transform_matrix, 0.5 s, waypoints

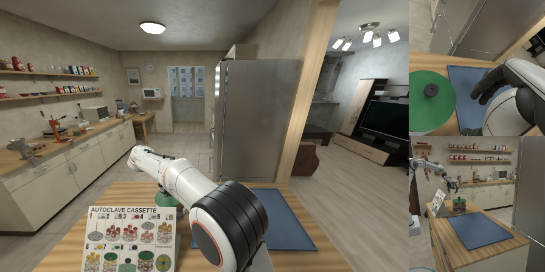R 603 325 290, 0 0 -100, 75 -66 0, 60, tips 21 26 177, 33 107 178, 9 107 178, -14 58 94, -30 55 84. Base. Camera 34 158 819, 93 0 -37, 0 -100 0
matrix: 0.657 0.754 -0.001 0.603 0.754 -0.657 -0.001 0.325 -0.002 0.000 -1.000 0.290; gripper: 0.060; thumb: 0.021 0.026 0.177; index: 0.033 0.107 0.178; middle: 0.009 0.107 0.178; ring: -0.014 0.058 0.094; little: -0.030 0.055 0.084
base: 0.000 0.000 0.000

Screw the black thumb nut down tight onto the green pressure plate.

done
